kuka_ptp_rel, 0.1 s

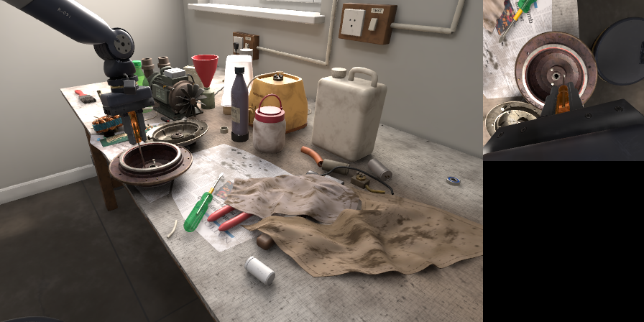R joints -9 47 81 -11 53 -85, 553 43 120, 2 -15 -99, -98 -18 1, 19. Torso joints 505. Base. Camera 356 -702 461, 50 71 -49, 82 -57 0

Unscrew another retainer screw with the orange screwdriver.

PTP_REL {A1 2.78, A2 -0.68, A3 0.16, A4 5.64, A5 -0.34, A6 -6.19}
GRIP(0.3)
